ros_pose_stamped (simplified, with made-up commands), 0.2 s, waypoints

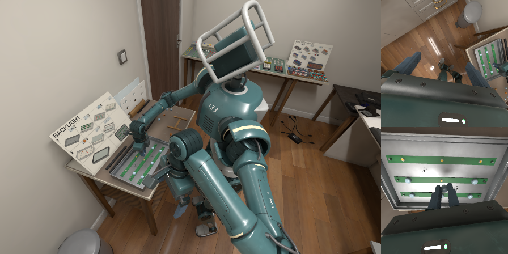R 442 -82 69, -1 -1 -100, -26 -97 1, 16. L 303 331 385, 22 9 -97, 38 -92 0, 110. Base. Camera 297 562 884, -13 -71 -69, -99 13 5
right_pose: {position: {x: 0.4419, y: -0.0817, z: 0.0688}, orientation: {x: 0.991, y: -0.131, z: -0.002, w: 0.003}}
right_gripper: {position: 0.0162}
left_pose: {position: {x: 0.3030, y: 0.3310, z: 0.3851}, orientation: {x: -0.974, y: -0.194, z: -0.117, w: 0.025}}
left_gripper: {position: 0.1100}
base: {forward: 0.0000, left: 0.0000, turn_left: 0.000}

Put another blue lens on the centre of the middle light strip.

right_pose: {position: {x: 0.4443, y: -0.0743, z: 0.0558}, orientation: {x: 0.991, y: -0.131, z: 0.000, w: 0.000}}
right_gripper: {position: 0.0132}
left_pose: {position: {x: 0.3025, y: 0.3302, z: 0.3854}, orientation: {x: -0.974, y: -0.194, z: -0.117, w: 0.025}}
base: {forward: -0.0001, left: 0.0001, turn_left: 0.000}
